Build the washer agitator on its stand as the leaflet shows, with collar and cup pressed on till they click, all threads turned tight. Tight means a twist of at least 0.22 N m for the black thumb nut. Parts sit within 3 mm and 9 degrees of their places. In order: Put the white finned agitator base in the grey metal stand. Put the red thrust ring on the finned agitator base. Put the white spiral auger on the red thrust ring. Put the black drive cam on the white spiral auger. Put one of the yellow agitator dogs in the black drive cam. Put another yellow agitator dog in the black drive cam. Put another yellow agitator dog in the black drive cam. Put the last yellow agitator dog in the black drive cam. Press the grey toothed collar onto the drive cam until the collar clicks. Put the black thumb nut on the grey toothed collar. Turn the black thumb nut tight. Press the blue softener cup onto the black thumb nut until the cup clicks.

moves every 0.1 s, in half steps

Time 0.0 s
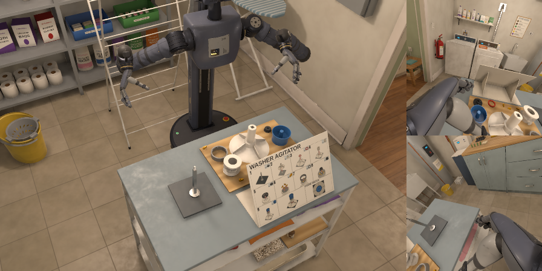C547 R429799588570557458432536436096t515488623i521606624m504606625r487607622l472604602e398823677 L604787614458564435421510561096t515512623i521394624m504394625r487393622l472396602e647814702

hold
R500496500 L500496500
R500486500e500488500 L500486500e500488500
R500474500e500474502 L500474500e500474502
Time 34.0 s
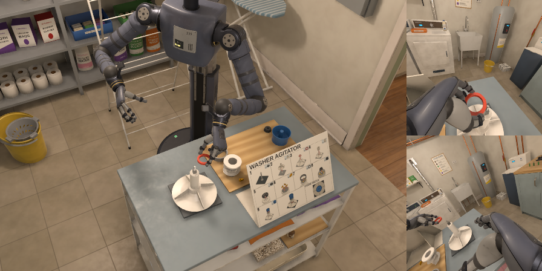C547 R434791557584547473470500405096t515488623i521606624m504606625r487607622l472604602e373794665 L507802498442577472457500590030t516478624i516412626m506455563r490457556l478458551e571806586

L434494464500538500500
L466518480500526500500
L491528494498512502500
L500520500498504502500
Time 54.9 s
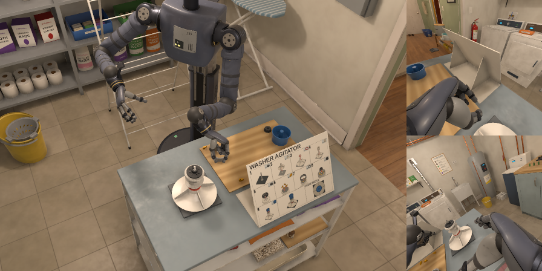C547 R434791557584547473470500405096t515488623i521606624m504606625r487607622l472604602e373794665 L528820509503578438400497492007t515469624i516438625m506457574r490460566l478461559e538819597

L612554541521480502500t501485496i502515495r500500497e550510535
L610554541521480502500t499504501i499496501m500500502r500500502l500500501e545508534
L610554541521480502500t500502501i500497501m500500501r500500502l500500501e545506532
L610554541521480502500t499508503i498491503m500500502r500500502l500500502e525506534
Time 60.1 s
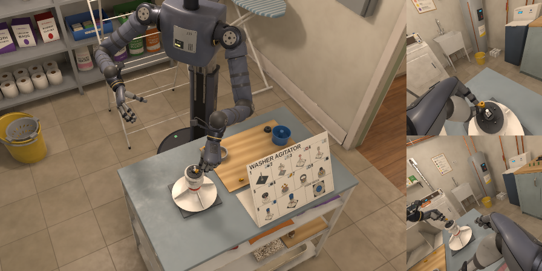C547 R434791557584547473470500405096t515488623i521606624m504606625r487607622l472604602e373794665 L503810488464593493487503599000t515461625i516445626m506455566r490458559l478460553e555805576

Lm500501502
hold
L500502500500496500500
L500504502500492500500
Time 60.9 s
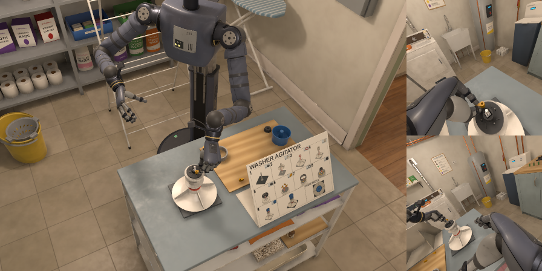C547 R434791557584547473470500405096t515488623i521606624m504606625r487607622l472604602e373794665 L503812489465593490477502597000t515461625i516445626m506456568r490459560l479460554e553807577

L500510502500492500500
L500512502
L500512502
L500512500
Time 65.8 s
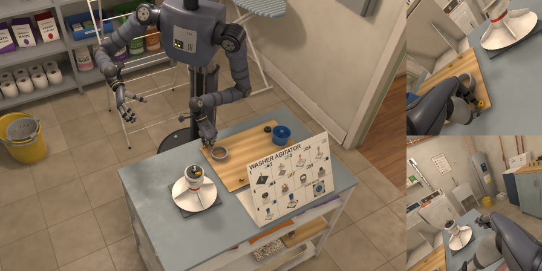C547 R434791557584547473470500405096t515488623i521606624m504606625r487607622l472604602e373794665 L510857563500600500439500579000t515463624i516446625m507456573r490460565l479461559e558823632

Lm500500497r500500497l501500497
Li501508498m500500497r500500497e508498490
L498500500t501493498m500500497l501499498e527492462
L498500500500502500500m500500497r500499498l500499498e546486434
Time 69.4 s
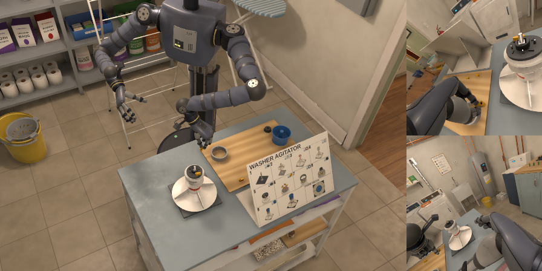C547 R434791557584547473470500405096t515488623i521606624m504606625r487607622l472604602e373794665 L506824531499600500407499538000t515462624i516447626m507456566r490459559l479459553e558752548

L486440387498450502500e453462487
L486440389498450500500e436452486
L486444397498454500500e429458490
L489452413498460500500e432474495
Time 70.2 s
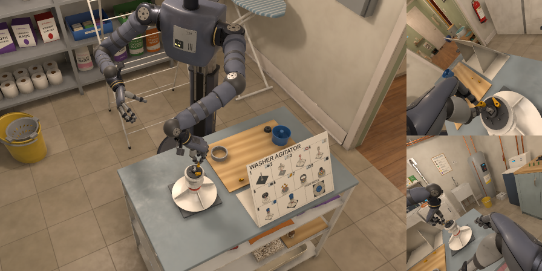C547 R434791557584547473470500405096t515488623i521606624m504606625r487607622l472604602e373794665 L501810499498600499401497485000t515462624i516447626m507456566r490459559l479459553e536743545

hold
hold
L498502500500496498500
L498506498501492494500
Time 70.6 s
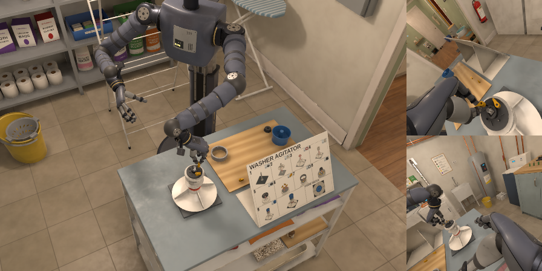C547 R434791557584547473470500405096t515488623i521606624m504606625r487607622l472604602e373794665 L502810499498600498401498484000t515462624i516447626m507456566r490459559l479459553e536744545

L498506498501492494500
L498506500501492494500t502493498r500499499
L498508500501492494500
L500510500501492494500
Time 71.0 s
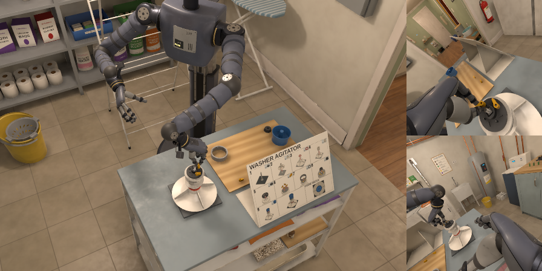C547 R434791557584547473470500405096t515488623i521606624m504606625r487607622l472604602e373794665 L501812499502600499402502478000t515462625i516447626m507456566r490458558l479459553e531746546

L500510500
L500510500
L500510500
L500510500
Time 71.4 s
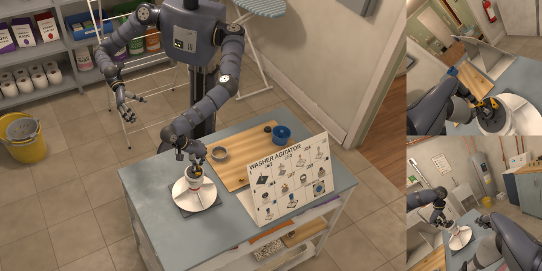C547 R434791557584547473470500405096t515488623i521606624m504606625r487607622l472604602e373794665 L501814498505600499403504476000t515462625i516447626m507456566r490458558l479459553e529747546

hold
hold
hold
L500500502500498500500t501496499i501504499
Lt499500500i500501500
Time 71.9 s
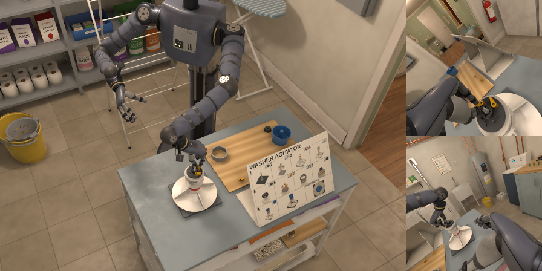C547 R434791557584547473470500405096t515488623i521606624m504606625r487607622l472604602e373794665 L501815499505600499403504475000t515462625i516446626m507456566r490458558l479459553e529748546

Lt500502500i500499500
Lt500503500i500498500
Lt500504500i499496500
L500498500t500505500i498487501m500500502r500500502l500500502
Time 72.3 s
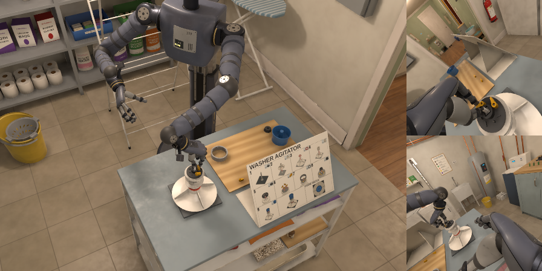C547 R434791557584547473470500405096t515488623i521606624m504606625r487607622l472604602e373794665 L501815499505600499403504475000t515466625i516447626m507456566r490458558l479459553e529748546

L500478500i498486500m500500505r500502503l500501504
Re498500500 L507462503500504500500t500501500i499495499m500500505r500502503e514466497
Re498500500 L537480513500522500500t500502500i500498498m500500505r500502503l501502503e556450495
L570512525502540502500t500500499i500500499m500500502r500501503l501501503e600460499
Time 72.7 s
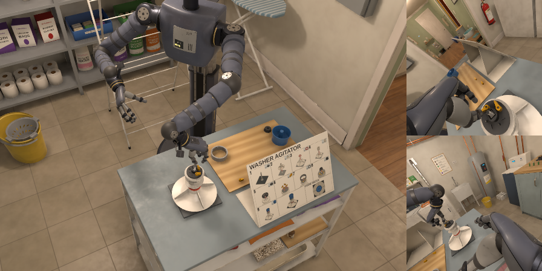C547 R434791557584547473470500405096t515488623i521606624m504606625r487607622l472604602e373793665 L502810499505600499402504478007t515469625i515439626m507456571r490460561l478460557e535742545

L595538536502552502500m500500502l500500502e628480507
L608552540502560502500t500499500r500500502
L609560544502564502500m500500501l500500501
L605560545502564502500r500499502
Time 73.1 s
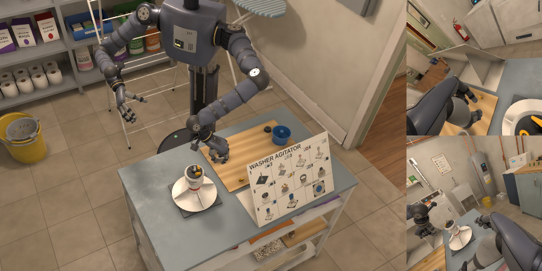C547 R434791557584547473470500405096t515488623i521606624m504606625r487607622l472604602e373793665 L524819506503600499402504519007t515469624i515438625m507456573r490461564l478461559e563739549

L596554542502560502500
L587548536502552502500e614524559
Re502504498 L567536528502540502500e589530556
L545524520500526500500e560522543
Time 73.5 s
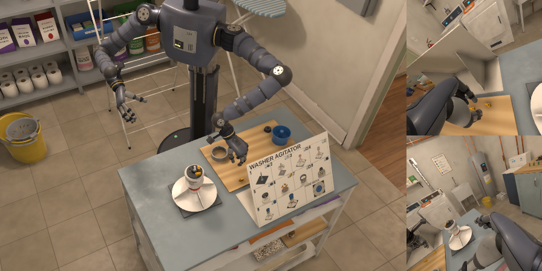C547 R434791557584547473470500405096t515488623i521606624m504606625r487607622l472604602e373794665 L545831515502600500420502560007t515469625i515438626m507456574r490460566l479461560e587744561

L522512508500514500500e531504522
hold
L498500500
hold
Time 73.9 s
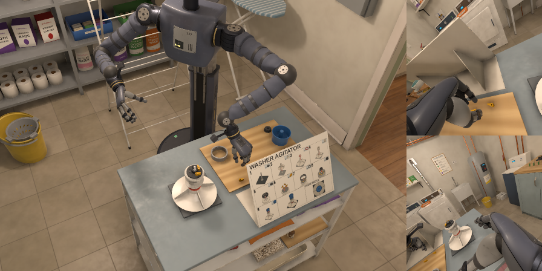C547 R434791557584547473470500405096t515488623i521606624m504606625r487607622l472604602e373794665 L548833516501600499424501565007t515469625i515438626m507456574r490460566l479461560e591745564

hold
Le507512507
Le513526512
L500500500e515534515
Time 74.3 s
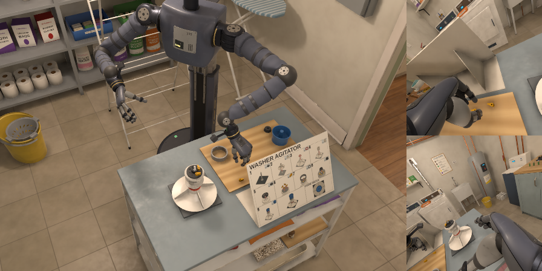C547 R434791557584547473470500405096t515488623i521606624m504606625r487607622l472604602e373794665 L548833517501600500424501565007t515469625i515438626m507456574r490460566l479461560e592747565

Le513536516
Le511538516
Le511534516
Le509530515
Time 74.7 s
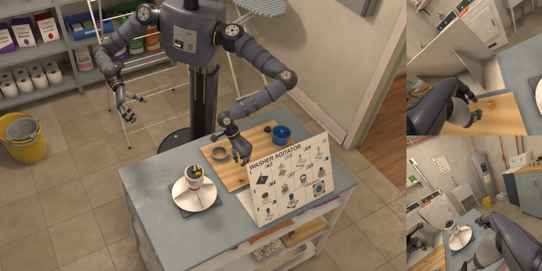C547 R434791557584547473470500405096t515488623i521606624m504606625r487607622l472604602e373794665 L548833516502600500424501565007t515469625i515438626m507456574r490460566l479461560e594755568

Le507532515
Le507534517
Le505534515
Le503536516
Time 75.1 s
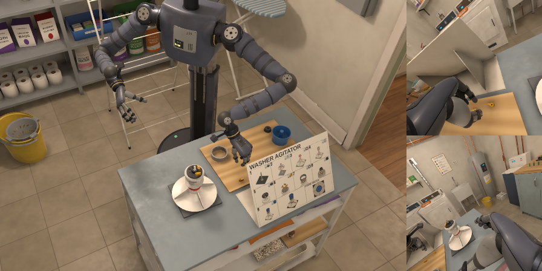C547 R434791557584547473470500405096t515488623i521606624m504606625r487607622l472604602e373794665 L548833516501600500424501565007t515469625i515438626m507456574r490460566l479461560e595762571

Le503536518
Le502536518
Le500538518
Le498542519
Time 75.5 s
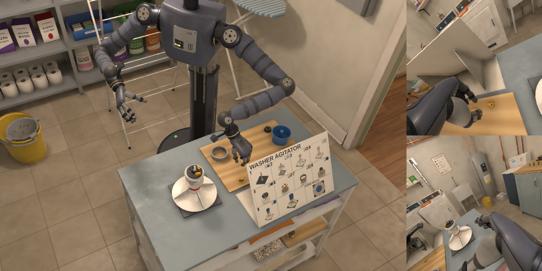C547 R434791557584547473470500405096t515488623i521606624m504606625r487607622l472604602e373794665 L548833516501600500424501565007t515469625i515438626m507456574r490460566l479461560e596770575

Le496546521
Le492550524
Le489552525
Le485554527
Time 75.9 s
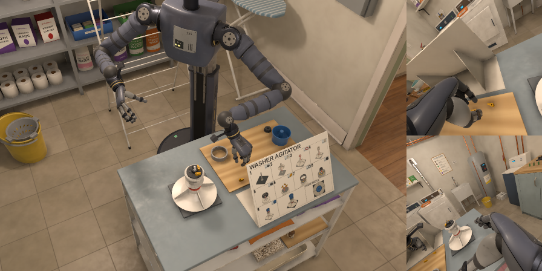C547 R434791557584547473470500405096t515488623i521606624m504606625r487607622l472604602e373794665 L548833516501600500424501565007t515469625i515438626m507456574r490460566l479461560e594781580

Le479558529
Le473562530
Le467562531
Le461562532
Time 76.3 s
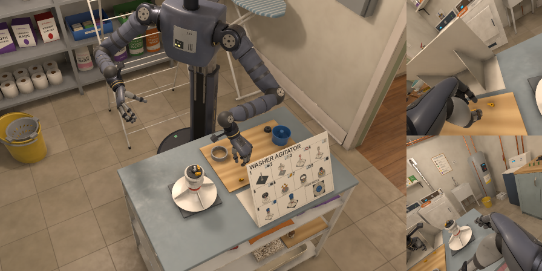C547 R434791557584547473470500405096t515488623i521606624m504606625r487607622l472604602e373794665 L548833516501600500424501565007t515469625i515438626m507456574r490460566l479461560e589794586

Le456560533
Le451558532
Le449554529
Le463536520
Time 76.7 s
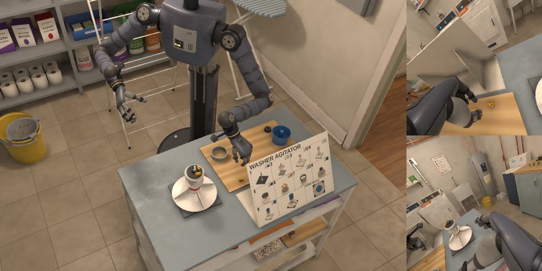C547 R434791557584547473470500405096t515488623i521606624m504606625r487607622l472604602e373794665 L548833516501600500424501565007t515469625i515438626m507456574r490460566l479461560e578806593

hold
hold
hold
hold
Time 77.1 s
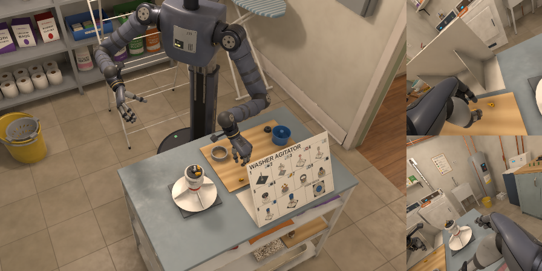C547 R434791557584547473470500405096t515488623i521606624m504606625r487607622l472604602e373794665 L548833516501600500424501565007t515469625i515438626m507456574r490460566l479461560e576808594

L518508507500512500500
L537520513500524502500
L562534524500538502500
L575542530500548502500
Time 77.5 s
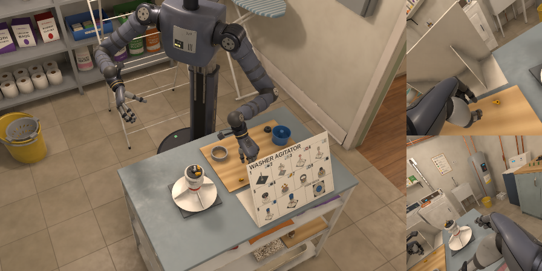C547 R434791557584547473470500405096t515488623i521606624m504606625r487607622l472604602e373794665 L557839520501600500439501580007t515469625i515438626m507456574r490460566l479461560e587805602

L571550529500546502500
L556554524498536502500
L531550512498522500500
L509538504
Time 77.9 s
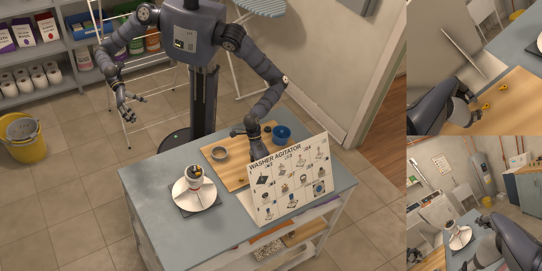C547 R434791557584547473470500405096t515488623i521606624m504606625r487607622l472604602e373794665 L567849524500600500459500591007t515469625i515438626m507456574r490460566l479461560e599798616

L500522500500502500500
hold
hold
hold
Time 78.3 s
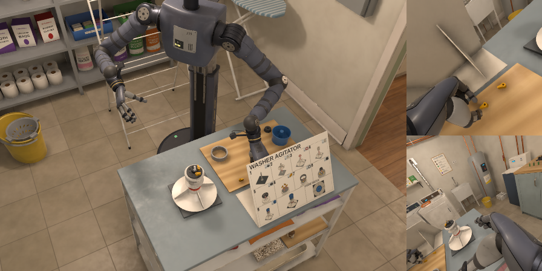C547 R434791557584547473470500405096t515488623i521606624m504606625r487607622l472604602e373794665 L567851524500600500460500592007t515469625i515438626m507456574r490460566l479461560e599798617

L500512500500496500500
L500522502500494500500
L500526502
L502524500t500495500i501504500
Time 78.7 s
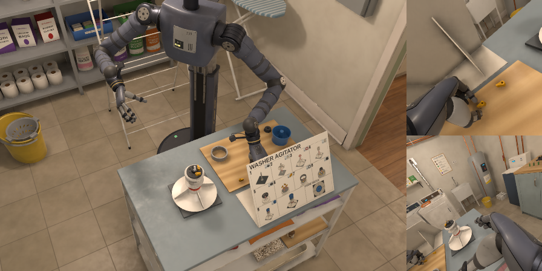C547 R434791557584547473470500405096t515488623i521606624m504606625r487607622l472604602e373794665 L567855524500600500457500590007t515469625i515438626m507456574r490460566l479461560e597800617

L500518500t500494500i501505500
L500508500i501505500
Lt500495500i500505500
Lt500495500i500505500
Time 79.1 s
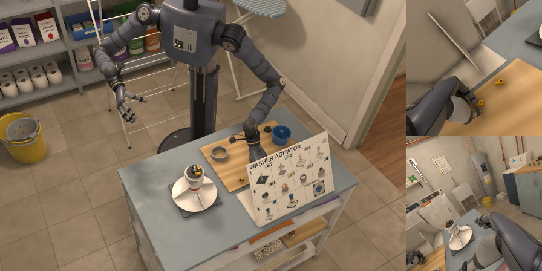C547 R434791557584547473470500405096t515488623i521606624m504606625r487607622l472604602e373794665 L567857524500600500457500590000t515462625i516444626m507456574r490460566l479461560e596801617

L500500502t500495500i501506500
Lt500496498i501504498
Lt500493497i501507497m500500497r500500497l500500498
L500502500t501493497l501500497
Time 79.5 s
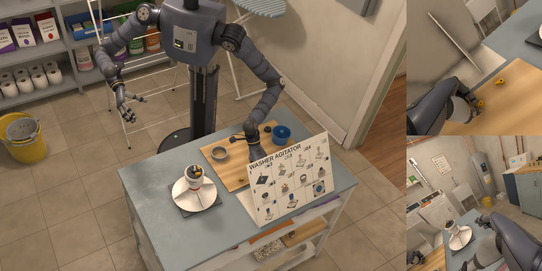C547 R434791557584547473470500405096t515488623i521606624m504606625r487607622l472604602e373794665 L567857524500600500457500590000t515461624i516445626m507456572r490460564l479461559e596801618

Lt501491498i501509498m500500497r500500497
Lm500500497r500500497l501499497
L500496500m500500497
L498480500502498500500m500500497r500500497l500500498e509490492
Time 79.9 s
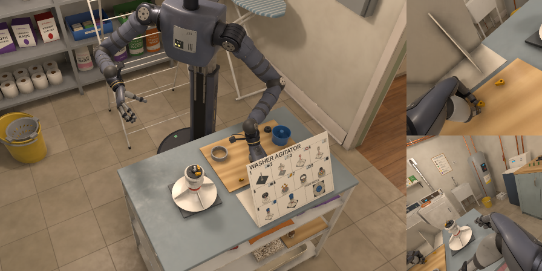C547 R434791557584547473470500405096t515488623i521606624m504606625r487607622l472604602e373794665 L567857524500600500457500590000t515461625i516445626m507456568r491460561l479460555e596801618

L491458498502496500500m500500497r500499498l500500498
L463444487500484500500
L432438477498470498500
L410434469500462498500r499499499l500499499
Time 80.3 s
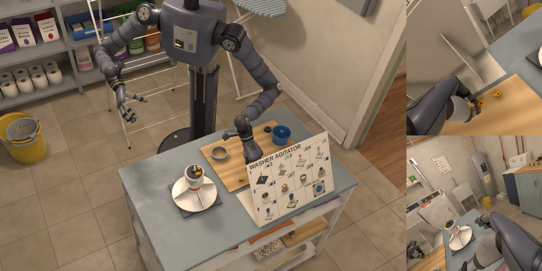C547 R434791557584547473470500405096t515488623i521606624m504606625r487607622l472604602e373794665 L558844521500600499444501583000t515461625i516445626m507456566r491459559l479460554e592803610

L399430465500458500500
L397430465500458500500
L402434466500458500500
L426448474498468500500
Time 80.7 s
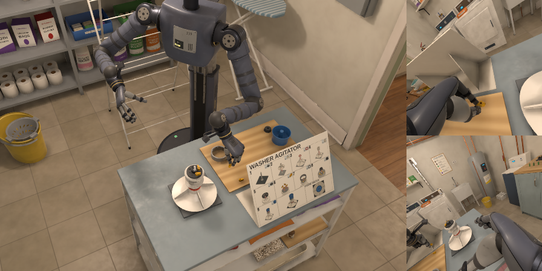C547 R434791557584547473470500405096t515488623i521606624m504606625r487607622l472604602e373794665 L536830514500600499421501561000t515461625i516445626m507456566r490458559l478459553e568810590

L449464481498480500500e387524475
L465476489500484500500e369534506
L466480492502486500500e377522506
L466478491500486498500e396504498
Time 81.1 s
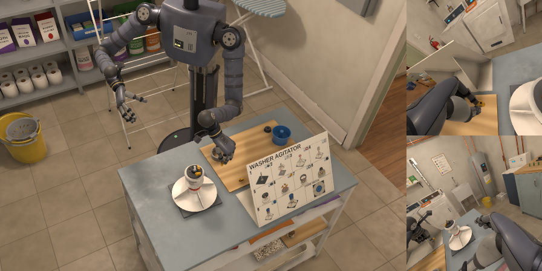C547 R434791557584547473470500405096t515488623i521606624m504606625r487607622l472604602e373794665 L528824511500600499414501552000t515461625i516445626m507456566r490458559l478459553e543814587

L458474486500482498500e388492492
L434456476500470498500e351466478
L408440469498460500500e328432467
L396430468498456498500e338404463
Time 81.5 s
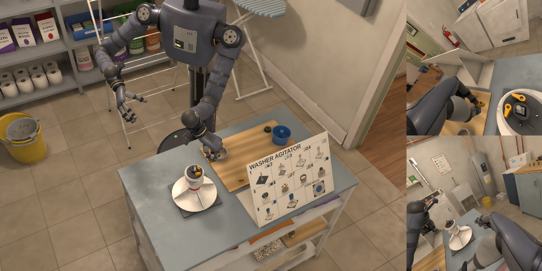C547 R434791557584547473470500405096t515488623i521606624m504606625r487607622l472604602e373794665 L516816507500600499406500533000t515461625i516445626m507456566r490458559l478459553e513807583

L400438469500458498500e367392465
L415460472500462498500e406398468
L437486478498468498500e442422475
L467514488498478500500e479462486
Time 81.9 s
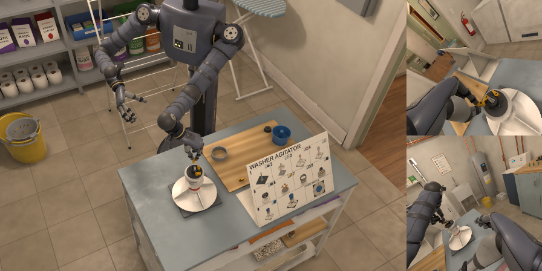C547 R434791557584547473470500405096t515488623i521606624m504606625r487607622l472604602e373794665 L496807501502600498400502503000t515461625i516445626m507456566r490458559l478459553e491786576

L489528496498490500500e501496496
L500520500500496500500
hold
hold
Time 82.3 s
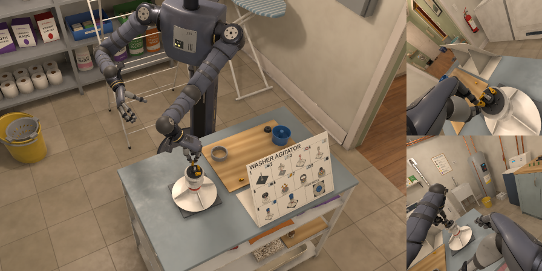C547 R434791557584547473470500405096t515488623i521606624m504606625r487607622l472604602e373794665 L495811500502600498400502500000t515461625i516445626m507456566r490458559l478459553e491785576

L500502500500498498500
L498506500499494496500
L498508500499492496500
L498510502499492496500
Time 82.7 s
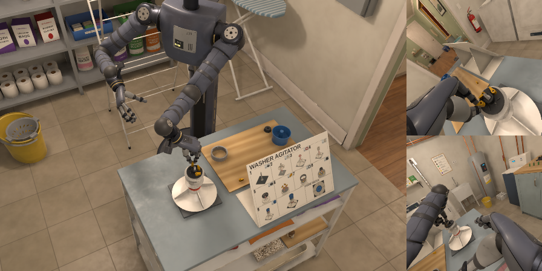C547 R434791557584547473470500405096t515488623i521606624m504606625r487607622l472604602e373794665 L495812501505600498400505495000t515461625i516445626m507456566r490458559l478459553e491785575

L498512502
L500512500500498500500
L500510500
L500508500
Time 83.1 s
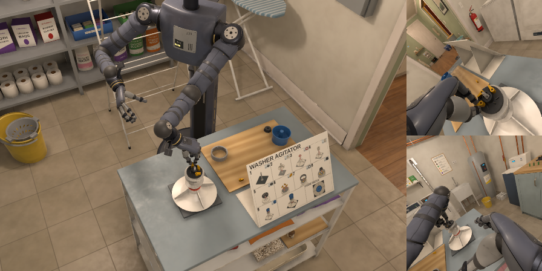C547 R434791557584547473470500405096t515488623i521606624m504606625r487607622l472604602e373794665 L495814501505600498400505494000t515461625i516445626m507456566r490458559l478459553e491785575

L500506500
hold
Lt502492497
L500500500
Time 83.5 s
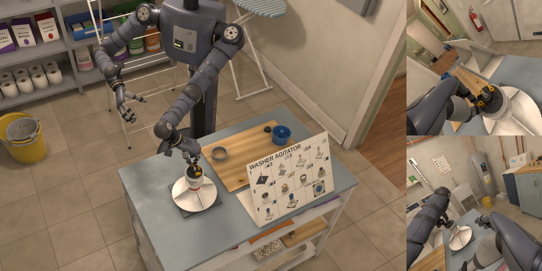C547 R434791557584547473470500405096t515488623i521606624m504606625r487607622l472604602e373794665 L495815501505600498400505494000t515461625i516445626m507456566r490458559l478459553e491785575

Lt502494498i501507498
Lt500498500i500502500
Lt500501500i500499500
Lt500502500i500498500
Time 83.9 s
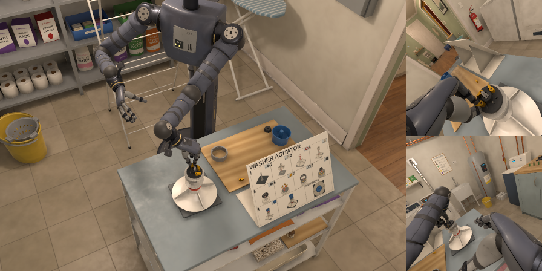C547 R434791557584547473470500405096t515488623i521606624m504606625r487607622l472604602e373794665 L495815501505600498400505494000t515463625i516446626m507456566r490458559l478459553e491785575

Lt500503500i500496500
Lt500503499i499493500
Lt500506499i499488499m500500504r500501503l500500502
Lt500504499i499490498m500500506r500502503l500500503
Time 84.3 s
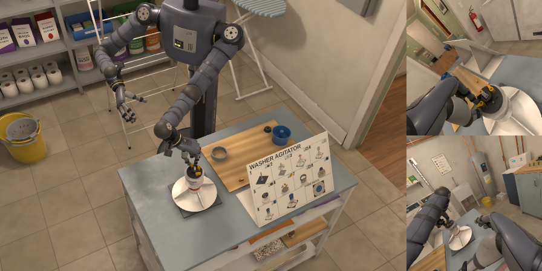C547 R434791557584547473470500405096t515488623i521606624m504606625r487607622l472604602e373794665 L495815501505600498400505494005t515468624i516440627m507456568r490459560l478459554e491785575

Li499495498m500500506r500502504l500501503
Li500499500m500500502r500501503l500500503
L498500500t500499500m499500502l500500502
L490500500500504500500r500500502
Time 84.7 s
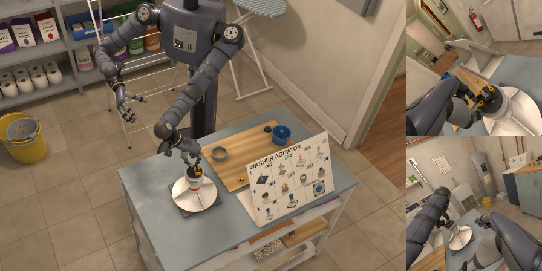C547 R434791557584547473470500405096t515488623i521606624m504606625r487607622l472604602e373794665 L494815501505600498400505494007t515469624i516437626m506456572r490460564l478460557e491785575

L482500500500508500500m500500502r500500502l500500501e504504501
L478500504500516500500e509516504
L483502507500522500500m500500501r500499501e511526512
L485500505498524500500r500499501l501501501e513526512
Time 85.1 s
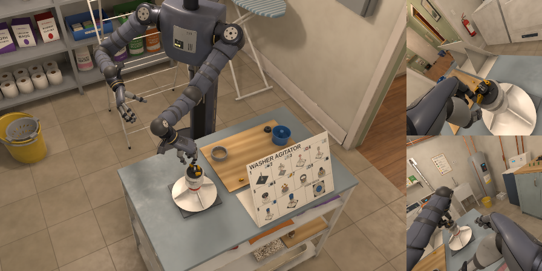C547 R434791557584547473470500405096t515488623i521606624m504606625r487607622l472604602e373794665 L490815501505600497400505507007t515468624i516437626m506456574r490460565l478460558e492788576

L486500501498522500500e513520506
L487500496500518500500e512512500
L489500494500514500500e507506496
L493498493500508500500e504500497
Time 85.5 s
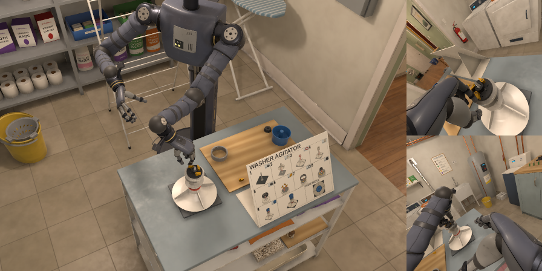C547 R434791557584547473470500405096t515488623i521606624m504606625r487607622l472604602e373794665 L487815501505600496402505519007t515469624i516437626m506456574r490460566l479461559e495791577

hold
hold
hold
L500500500
L500500498e507500493
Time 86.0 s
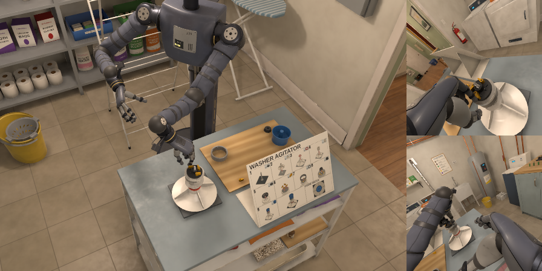C547 R434791557584547473470500405096t515488623i521606624m504606625r487607622l472604602e373794665 L487815500505600496402505520007t515469624i516437626m506456574r490460566l479461559e495790577

hold
hold
hold
L501494504
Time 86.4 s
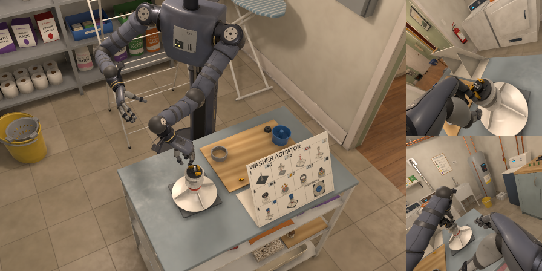C547 R434791557584547473470500405096t515488623i521606624m504606625r487607622l472604602e373794665 L487815500505600496402505520007t515469624i516437626m506456574r490460566l479461559e496790576

L503478504e489494504
L507462503500504500500e483492507
L525456505500514500500e498510511
L553466510502524500500e527536513
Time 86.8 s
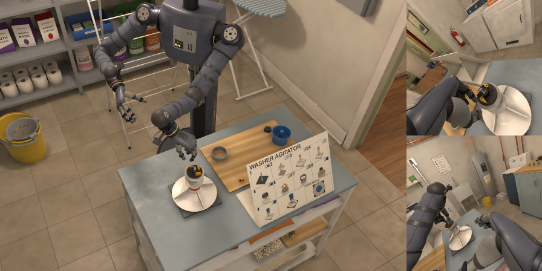C547 R434791557584547473470500405096t515488623i521606624m504606625r487607622l472604602e373794665 L490808501504600496403505524007t515469624i516437626m506456574r490460566l479461559e494791577

L580502515502536502500e576570514
L599540517502546502500e620592521
L605560518502552500500e630590538
L606562520504552501500e616574552
